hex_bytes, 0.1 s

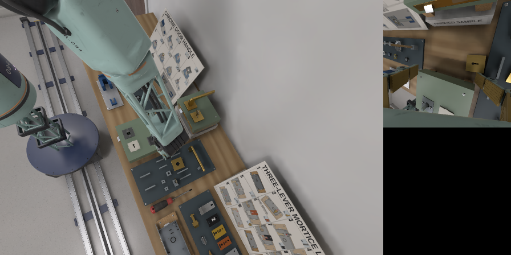R -55 854 330, -20 90 39, 41 44 -80, 176. Base. Camera 891, 13 91 40, 99 -14 0

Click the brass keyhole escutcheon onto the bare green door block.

85A7D4812800800800002800800800
